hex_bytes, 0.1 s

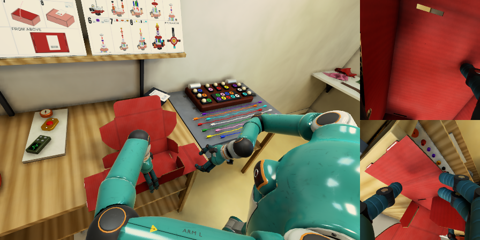R 199 657 471, -48 83 29, -18 23 -96, 50, tips 0 -33 145, 12 34 147, -12 33 147. L -43 678 371, 11 99 -1, -64 8 76, 111, tips 0 65 145, 12 -63 147, -12 -63 146. Base. Camera 701, 10 66 74, 99 -15 0

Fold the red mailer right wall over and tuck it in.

8838147D188F7E468A9B28008008008008008008008008008008008008008008003C4800800800800800800800800800800800800
